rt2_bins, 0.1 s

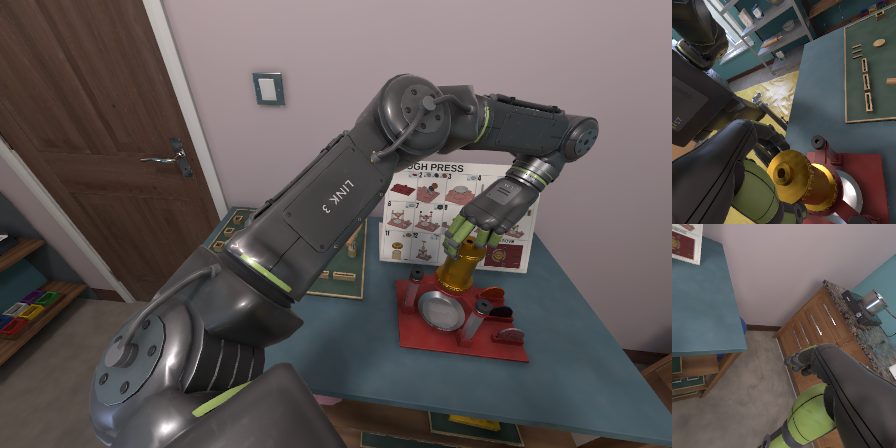R 423 -296 251, 0 0 -100, 100 0 0, 96, tips 15 -12 123, 21 106 124, 4 106 125, -13 107 122, -28 104 102. L 502 187 238, 0 0 -100, 98 -20 0, 64, tips 14 -7 124, 24 -85 125, 7 -86 125, -10 -42 56, -22 -42 51. Base. Head 51 38. Camera 78 65 574, 50 61 -62, 77 -63 0

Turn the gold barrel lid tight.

0 128 128 128 128 128 128 0 128 128 128 128 128 128 128 128 128 128 128 128 128 128 128 128 128 128 128 128 146 53 128 130 128 128 127 128 128 127 128 128 128 131 127 128 129 128 128 128 128 128
